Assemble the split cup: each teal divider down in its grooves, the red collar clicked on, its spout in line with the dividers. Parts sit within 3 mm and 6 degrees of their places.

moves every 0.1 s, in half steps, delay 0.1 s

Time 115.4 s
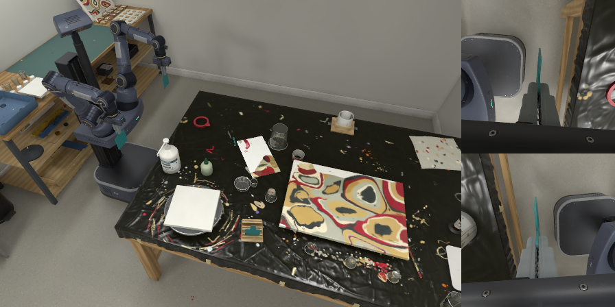C548 R345801557500600500405500531002e271735583 L386801701500600500595500469002e316736736

B500502499
B499504498
B497509495
B495515492
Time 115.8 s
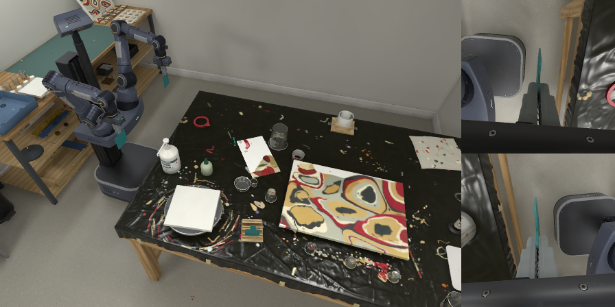C548 R344801558500600500405500532002e271735585 L386801702500600500595500468002e317736737

B494520490
B493525487
B491530485
B490535482
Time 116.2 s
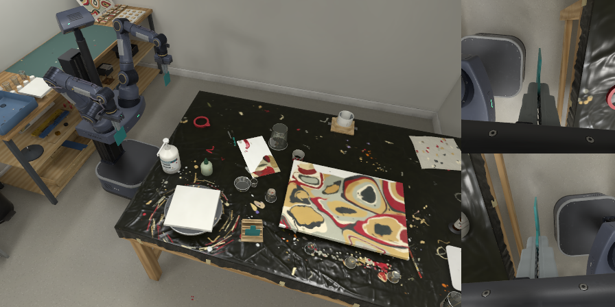C548 R341801565500600500406500535002e269735593 L387801708500600500594500465002e319736745

B489539479
B488543477
B486547475
B485551473
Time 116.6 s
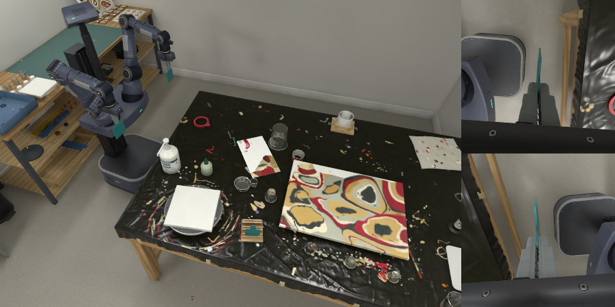C548 R335801579500600500409500541002e266735611 L391801719500600500591500459002e325736759

B484555471
B483558470
B483561468
B482564466
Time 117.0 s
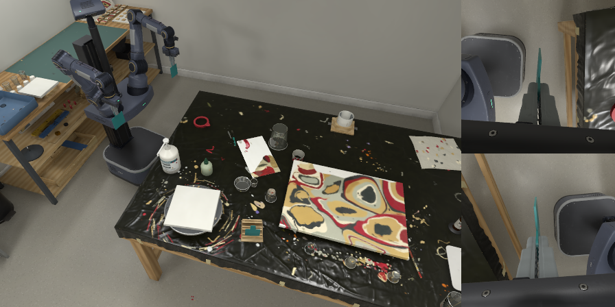C548 R329801600500600500413500548002e263735636 L396801734500600500588500452002e334736779

B482566465
B481569464
B480571463
B480571463
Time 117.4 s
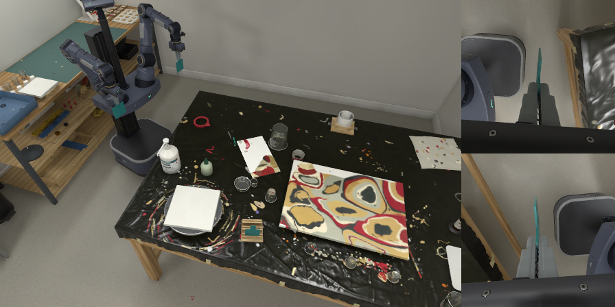C548 R324801625500600500418500557002e262735668 L405801752500600500582500443002e347736803

B480574461
B480575461
B479575461
B479575460
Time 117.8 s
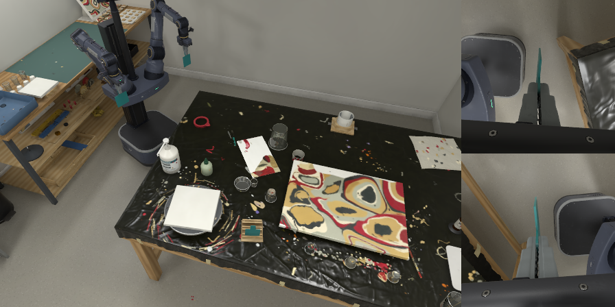C548 R322801653500600500425500566002e265735702 L417801770500600500575500434002e365736826

B479574460
B480574461
B480573462
B480572463
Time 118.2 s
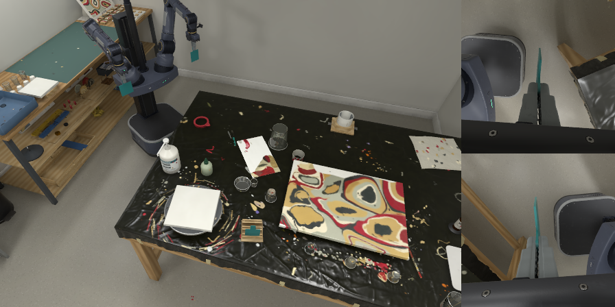C548 R323801681500600500433500574002e272735737 L430801786500600500567500426002e385736849

B480570463
B481567465
B482565466
B482563467
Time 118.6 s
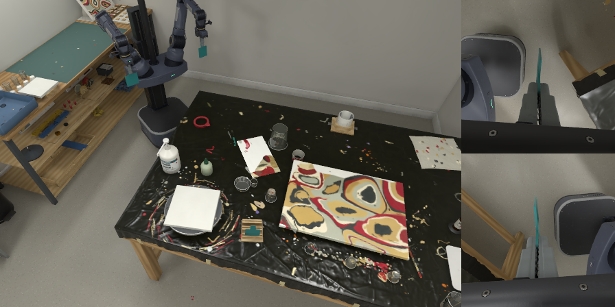C548 R327801707500600500441500581002e282735768 L445801800500600500559500419002e407736867

B483561468
B484556471
B485553472
B486549474
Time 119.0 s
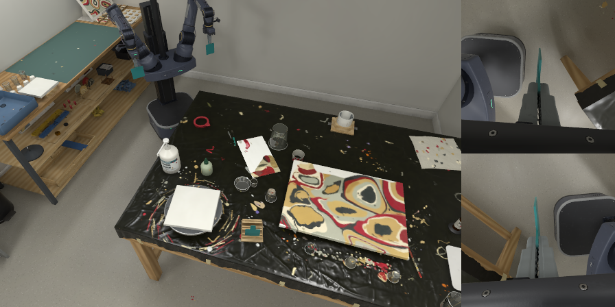C548 R332801729500600500449500586002e293735795 L458801811500600500551500414002e427736882

B487546476
B488541478
B490536481
B491532483
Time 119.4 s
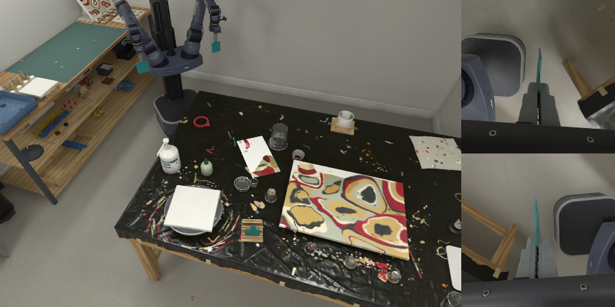C548 R338801745500600500455500589002e304735814 L469801818500600500545500411002e443736891

B492527486
B493522488
B494517491
B496512493
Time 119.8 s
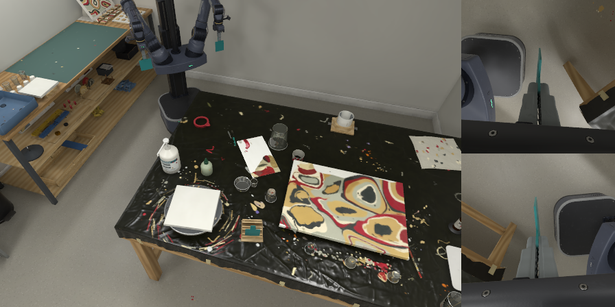C548 R341801754500600500459500591002e311735825 L475801822500600500542500409002e453736896

B498507496
hold
B501503500
B502506499
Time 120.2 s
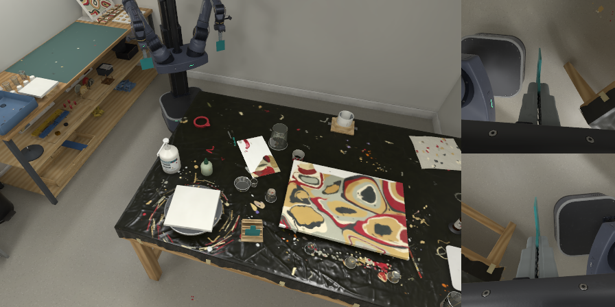C548 R342801756500600500459500591002e313735828 L477801823500600500541500409002e456736898

B504510497
B505513495
B507517494
B508521494
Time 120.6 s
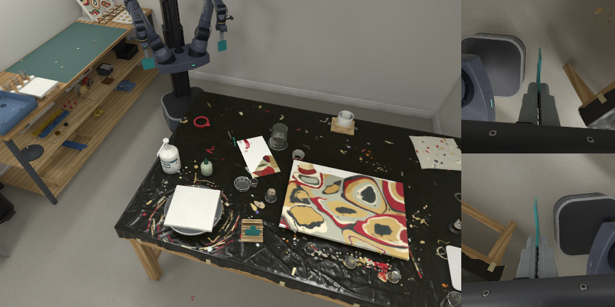C548 R346801757500600500460500592002e316735829 L481801822500600500540500408002e460736898

B510525493
B511528491
B512531490
B513534489
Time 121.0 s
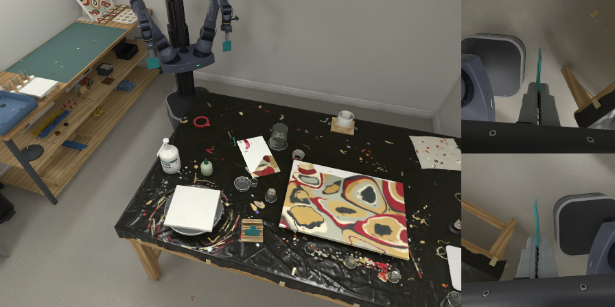C548 R355801758500600500463500593002e326735831 L491801820500600500538500407002e472736896

B515538488
B516541487
B517543487
B519547485
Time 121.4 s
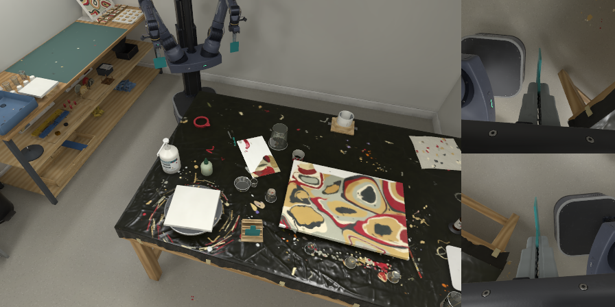C548 R368801760500600500466500594002e341735834 L507801817500600500534500406002e489736894

B520549484
B521553483
B522555483
B523556482
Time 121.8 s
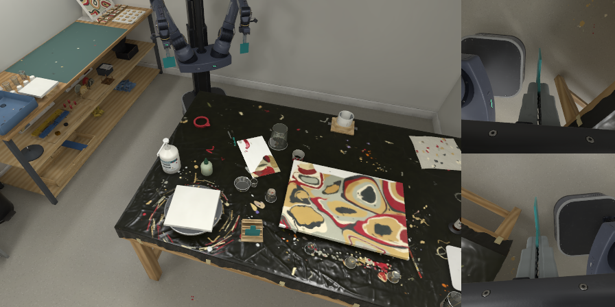C548 R386801761500600500470500595002e362735836 L527801812500600500530500405002e512736890

B524559481
B525562481
B525563480
B526566479
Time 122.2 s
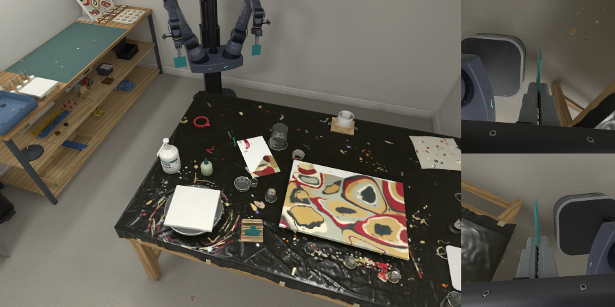C548 R406801762500600500476500597002e386735838 L550801805500600500525500403002e539736883

B526566479
B528569478
B529569478
B528569478
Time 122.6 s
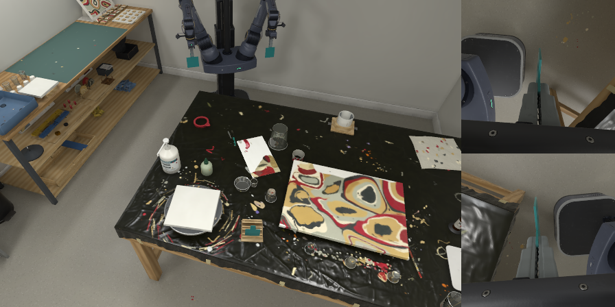C548 R430801762500600500482500598002e415735839 L577801795500600500518500402002e570736874

B528570478
B529572477
B529572477
B530575476
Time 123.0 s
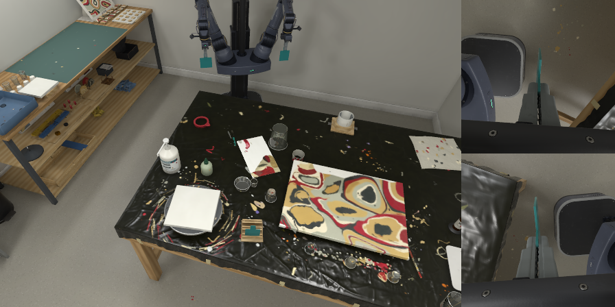C548 R455801759500600500488500599002e444735837 L603801783500600500512500401002e602736863

B530574477
B530573477
B530572477
B530573477
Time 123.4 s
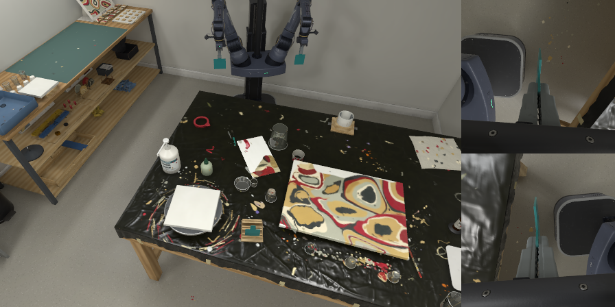C548 R481801755500600500495500600002e476735834 L630801769500600500505500400002e634736848

B529572477
B529573477
B528570478
B529571478
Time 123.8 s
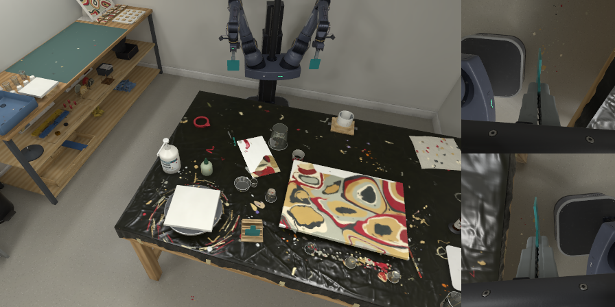C548 R505801750500600500502500600002e505735828 L655801753500600500498500400002e665736832

B528567479
B527566479
B527566479
B525563480
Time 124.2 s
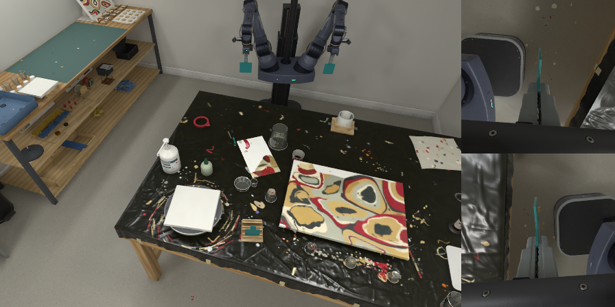C548 R528801743500600500508500600002e534735821 L678801736500600500492500400002e693736814

B524561480
B524560481
B523557482
B522555483
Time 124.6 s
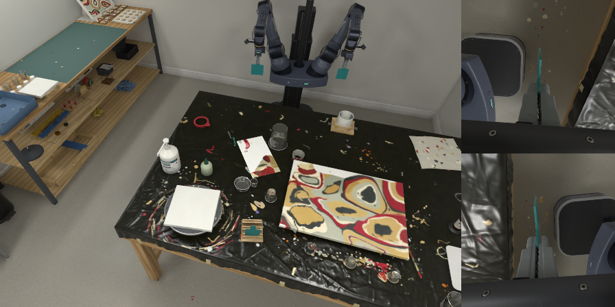C548 R549801735500600500514500599002e559735813 L698801721500600500486500401002e717736797

B521552483
B520549484
B519547485
B517543487
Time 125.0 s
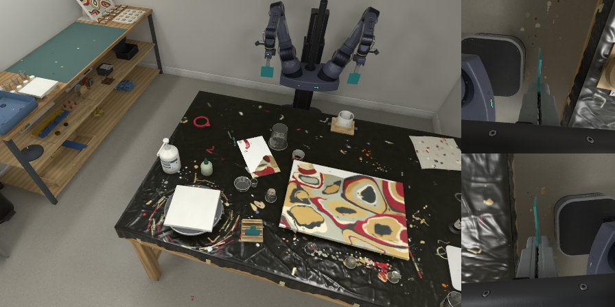C548 R565801728500600500519500598002e580735805 L714801706500600500482500402002e738736782

B516541487
B515538488
B513534489
B512531490
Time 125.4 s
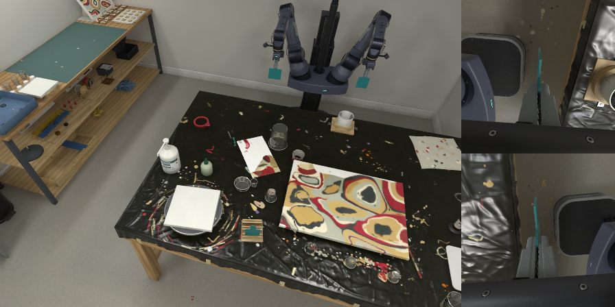C548 R578801722500600500522500598002e596735798 L726801695500600500478500402002e753736769

B511529491
B510526492
B508521494
B507517494
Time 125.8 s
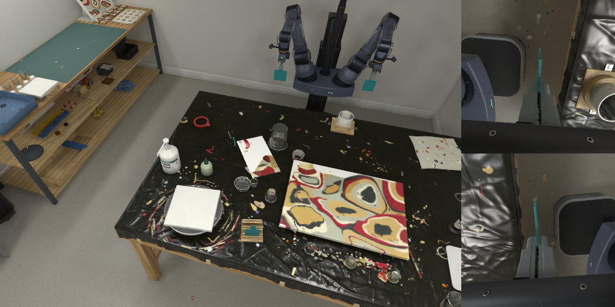C548 R587801718500600500525500597002e607735793 L733801687500600500475500403002e763736759

B505513496
B504510497
B503507498
hold
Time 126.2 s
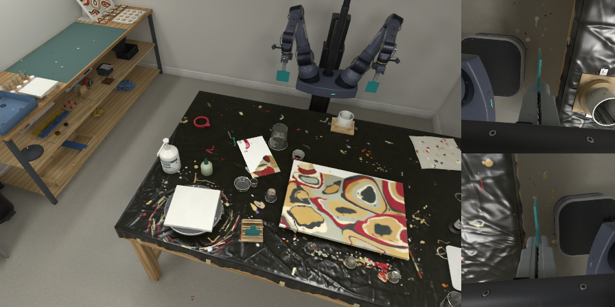C548 R590801716500600500526500597002e612735790 L737801683500600500474500403002e768736755

hold
hold
hold
hold
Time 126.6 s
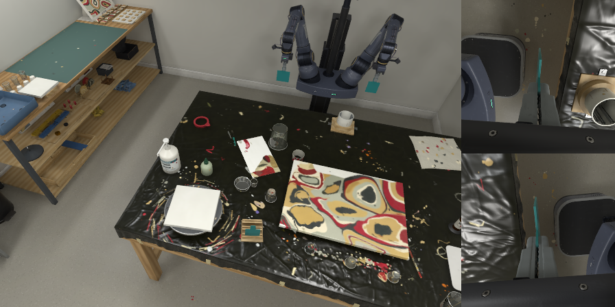C548 R590801715500600500526500597002e613735790 L737801683500600500474500403002e768736754

L489500491
L475498480
L455498466
L441498455500502500500
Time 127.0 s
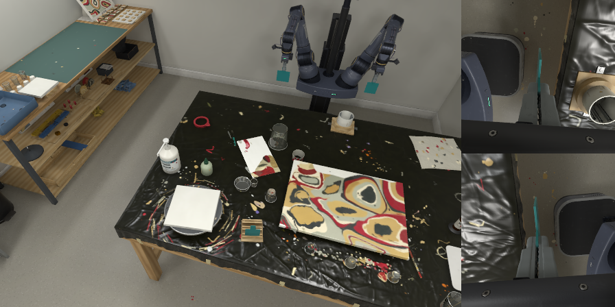C548 R591801715500600500526500597002e613735790 L733801680500600500474500403002e767735751

L426500444
L417500433499502502500
L410500429499502502500
L411502430
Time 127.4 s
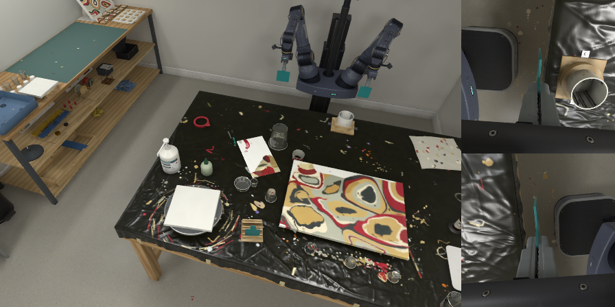C548 R590801715500600500526500597002e613735790 L718801667500600501473501404002e760735735

L411506430498504499500
L417510436
L426518444
L444526454499500502500
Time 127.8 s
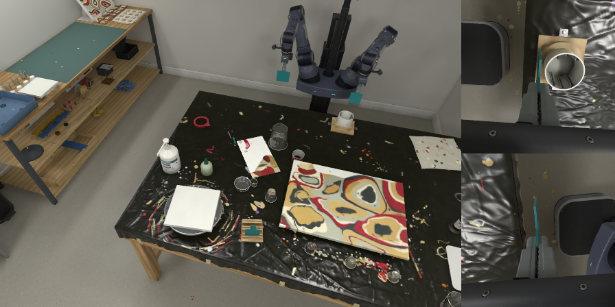C548 R590801715500600500526500597002e613735790 L699803653501600501471501404002e747739717

L465528472
L484524488
L497514498
hold
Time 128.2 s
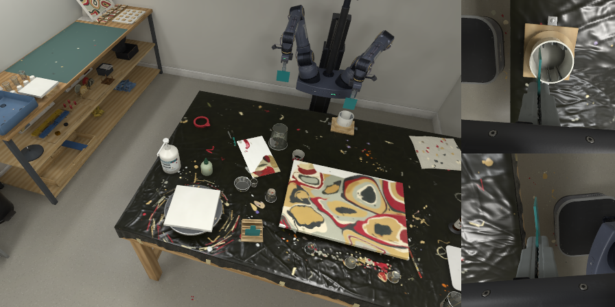C548 R590801715500600500526500597002e613735790 L692808647500600500471500404002e740742709

hold
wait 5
L502504501
L500510500
L501514498
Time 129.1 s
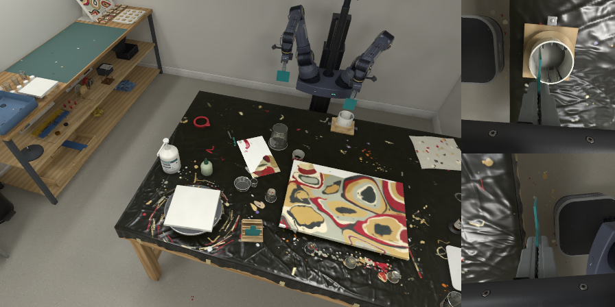C548 R590801715500600500526500597002e613735790 L692809647500600500471500404002e740742709

L501514498
L500514500
L500514500
L500514500500498500500
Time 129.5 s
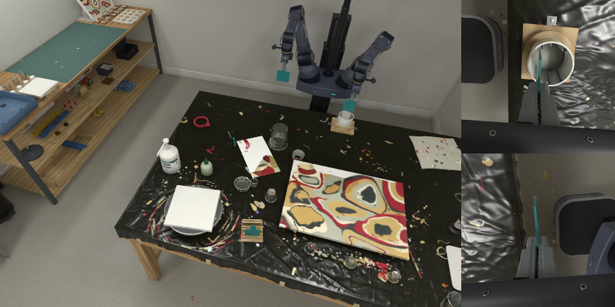C548 R590801715500600500526500597002e613735790 L692812646500600500471500404002e740743708

L500514500
L502516501
L502518501
L502522501
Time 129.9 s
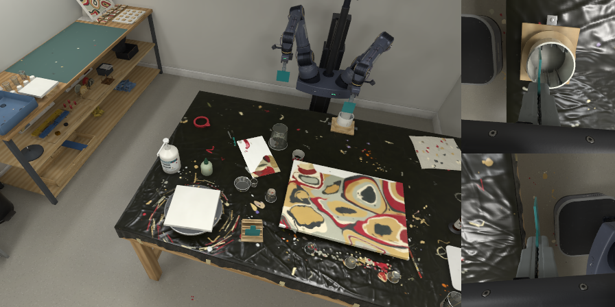C548 R590801715500600500526500597002e613735790 L692815646500600500472500404002e739744707

L502524501
L502524501
L501524503
L501530503
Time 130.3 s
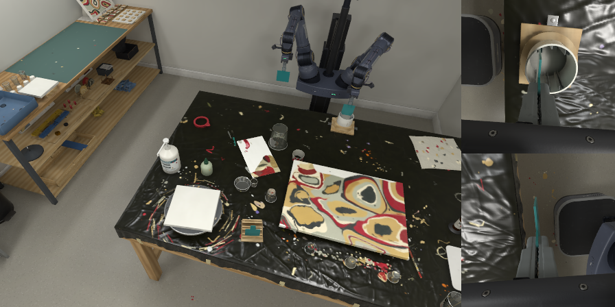C548 R590801715500600500526500597002e613735790 L692821646500600500472500404002e739744706

L502538501
L502552501
L502560501
L502552501
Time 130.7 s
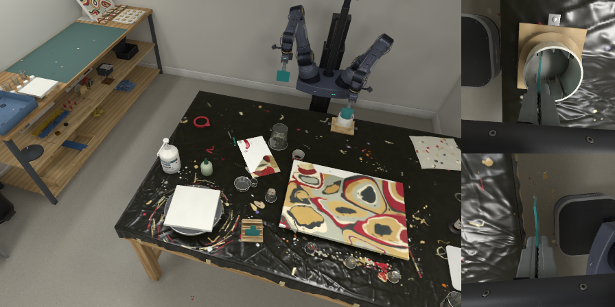C548 R590801715500600500526500597002e613735790 L692829646500600500472500404002e738746704

L502536501
L501518503
L501506503
hold
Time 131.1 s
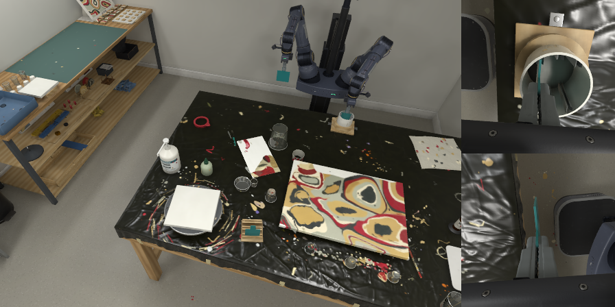C548 R590801715500600500526500597002e613735790 L692837646500600500472500404002e738747701

hold
L501500503500500500514
hold
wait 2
L502502501
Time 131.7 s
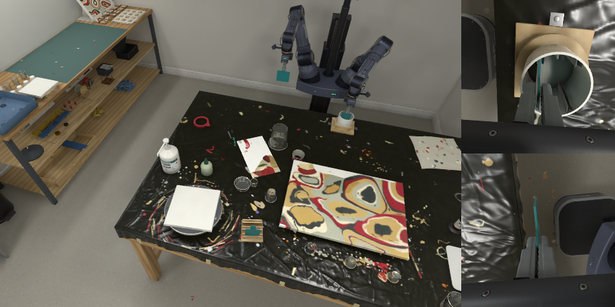C548 R590801715500600500526500597002e613735790 L692837646500600500472500404014e738747702

hold
R509498496 L502486501
R522498487 L501468503
R540498473 L506444506
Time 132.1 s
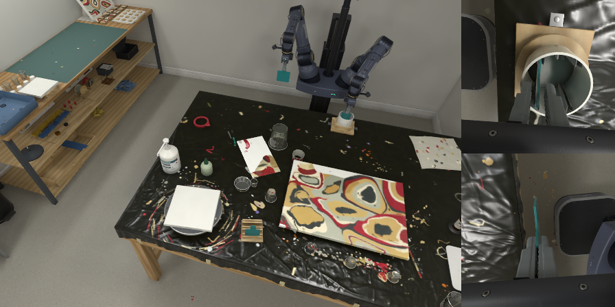C548 R591801715500600500526500597002e613735790 L692836646500600500472500404016e738747702

R558498458 L519424511
R578498444 L544422524
R590498435 L572438543
R598498431 L594456557
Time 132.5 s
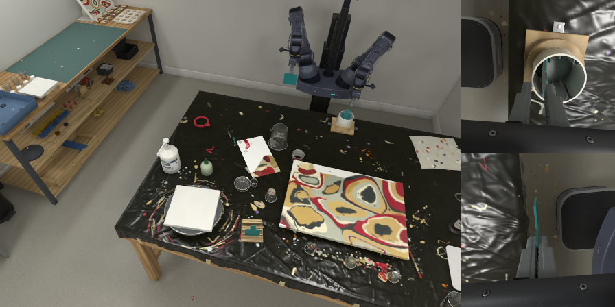C548 R604801705500600500526500597002e611735784 L698822650500600500472500404016e742743708

R599498429 L603474562
R600500427498502499500 L607484562
R597500428 L605488561
R597498428 L604488563
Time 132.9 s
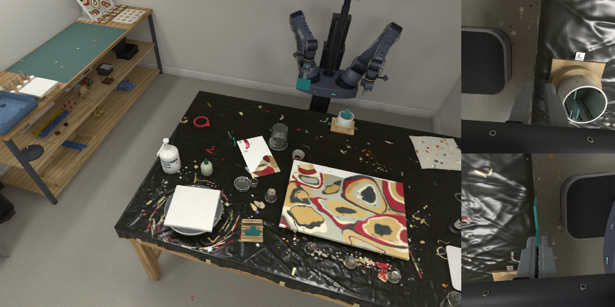C548 R625801689500600500527500596002e611736768 L719817662500600500472500404016e756737725

R597498428 L603488565
R597498428 L604488563
R598500426 L606488564
R596500430 L599488560
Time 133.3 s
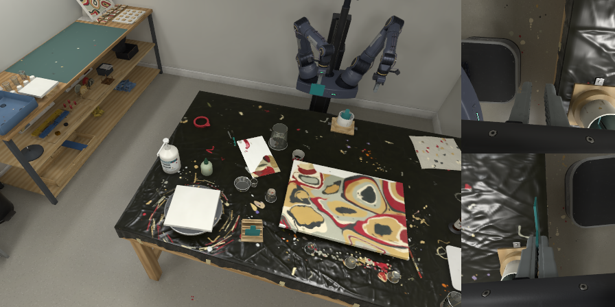C548 R646801673500600500527500596002e616739749 L741814675500600500472500404016e765735745

R596500430498502499500 L588488556
R597498428 L573490546
R595500429 L554494535
R595506429 L533496522
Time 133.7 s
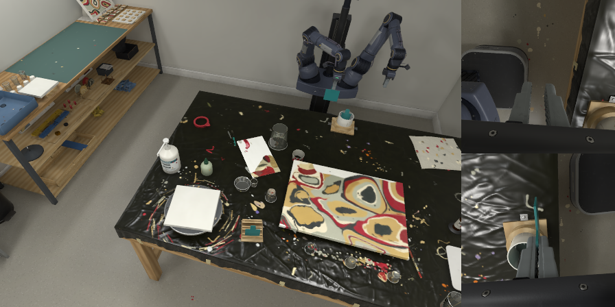C548 R666801658500600500528500596002e629746730 L759812686500600500472500404016e767736760

R590510433 L514496511
R578518440 L502498504
R568528450
R552536461
